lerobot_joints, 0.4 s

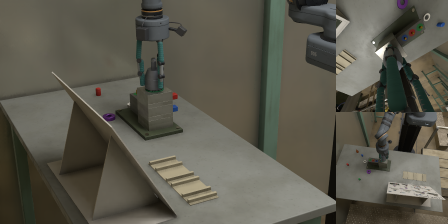R joints 78 -63 57 59 -21 76 -43, 558 -282 158, 0 0 -100, 11 -99 0, 56. Torso joints 868. Camera 1237 1213 719, -40 -83 -38, -90 44 -2
{"j1.pos": 78.5, "j2.pos": -63.0, "j3.pos": 56.8, "j4.pos": 59.1, "j5.pos": -21.0, "j6.pos": 75.7, "j7.pos": -43.0, "grip.pos": 44, "t1.pos": 868.5}

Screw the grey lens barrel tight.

{"j1.pos": 79.4, "j2.pos": -64.1, "j3.pos": 58.0, "j4.pos": 56.6, "j5.pos": -21.8, "j6.pos": 77.7, "j7.pos": 6.8, "grip.pos": 37, "t1.pos": 868.7}
